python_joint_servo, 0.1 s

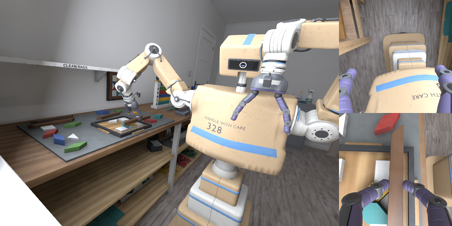R joints 4 139 -30 121 -73 39 12, 92 -549 861, -51 -2 -86, -2 100 -1, 20, tips 0 -18 146, 0 19 147. L joints 162 13 -91 109 -74 65 -74, 228 96 1032, 0 0 -100, -1 -100 0, 126, tips 0 75 146, 0 -74 147. Torso joints 318. Base. Camera 779 104 1145, -83 -51 -24, -54 83 11
right.servo_j([0.063, 2.433, -0.517, 2.112, -1.268, 0.675, 0.204])
right.gripper.move(0.020)
right.move_thumb(0.000, -0.018, 0.146)
right.move_index(0.000, 0.019, 0.147)
left.servo_j([2.826, 0.221, -1.593, 1.911, -1.289, 1.133, -1.294])
left.gripper.move(0.126)
left.move_thumb(0.000, 0.075, 0.146)
left.move_index(0.000, -0.074, 0.147)
torso.move(0.318)
base.move(0.000, 0.000, 0.000)

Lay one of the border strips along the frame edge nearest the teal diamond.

right.servo_j([-0.023, 2.428, -0.378, 2.092, -1.263, 0.722, 0.288])
right.gripper.move(0.005)
right.move_thumb(0.000, -0.011, 0.144)
right.move_index(0.000, 0.010, 0.144)
left.servo_j([2.826, 0.222, -1.592, 1.911, -1.289, 1.134, -1.294])
